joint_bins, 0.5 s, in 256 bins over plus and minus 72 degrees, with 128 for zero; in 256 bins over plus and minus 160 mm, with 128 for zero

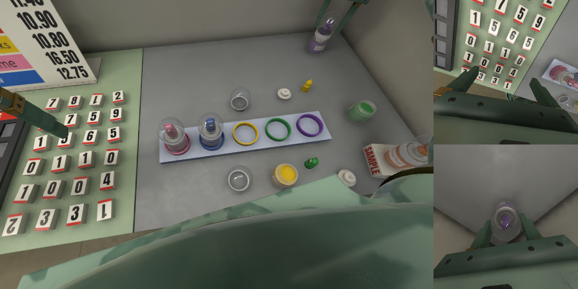R joints 101 52 -73 51 122 -123 -98, 616 -511 883, 0 0 -100, 67 74 0, 58. L joints 105 63 -63 134 161 -139 127, 389 254 963, 1 0 -100, 1 -100 0, 110. Torso joints 185. Base. Camera 195 -17 1192, 38 -11 -92, -29 -96 0

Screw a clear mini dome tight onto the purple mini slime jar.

126 128 128 128 126 130 127 131 128 128 128 128 128 128 128 255 128 128 128 128
